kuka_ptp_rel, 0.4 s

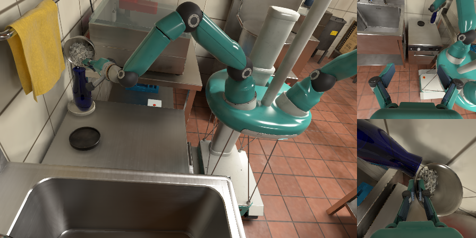R joints 70 31 93 69 -66 27, 71 -824 223, -63 -75 -22, 21 -43 88, 7. L joints -2 17 88 38 83 84, 453 79 424, -11 -84 -54, -99 8 8, 96. Torso joints 493. Camera 898 -574 710, -74 15 -66, 4 98 17

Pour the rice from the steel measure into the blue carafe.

R: PTP_REL {A1 -0.07, A2 0.37, A3 -0.15, A4 -0.27, A5 -0.63, A6 -0.51}
R: GRIP(0.0)
